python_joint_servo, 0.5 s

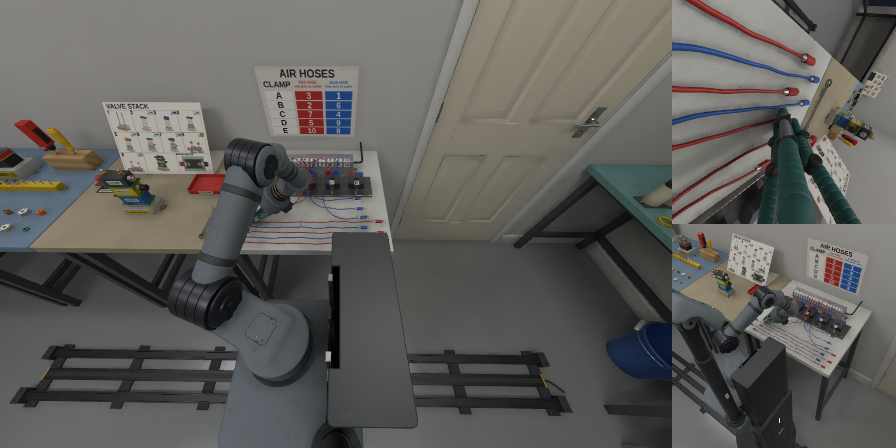R joints 26 83 51 94 27 75 46, 281 -452 871, 71 1 -71, 34 87 35, 15. Torso joints 720. Base. Head -89 52. Camera -60 95 1547, 1 -62 -79, -100 -1 0
arm.servo_j([0.447, 1.447, 0.897, 1.632, 0.473, 1.312, 0.804])
arm.gripper.move(0.015)
torso.move(0.720)
base.move(0.000, 0.000, 0.000)
head.move(-1.560, 0.908)

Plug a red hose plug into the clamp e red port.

arm.servo_j([0.524, 1.404, 0.693, 1.593, 0.264, 1.437, 0.794])
arm.gripper.move(0.000)
head.move(-1.559, 0.908)
